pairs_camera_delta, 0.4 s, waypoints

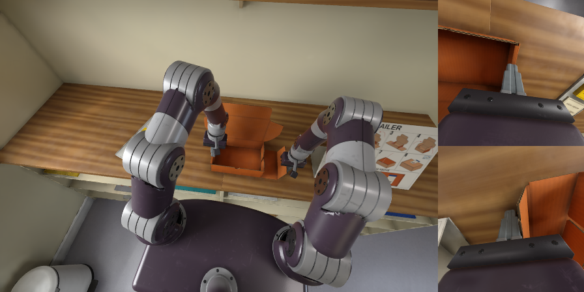R 326 112 842, 1 53 85, -99 -12 9, 0. L -25 32 809, -9 60 79, -99 -16 1, 0. Base. Head 12 58. Camera 789, 0 -54 -84

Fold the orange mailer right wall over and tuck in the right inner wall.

R: position x=-25 y=+1 z=+9 rotation rx=+0.0 ry=-0.2 rz=+0.1 | L: position x=+1 y=+3 z=+6 rotation rx=-0.3 ry=+0.3 rz=+0.0 | base forward=+0 left=+0 turn_left=+0.0
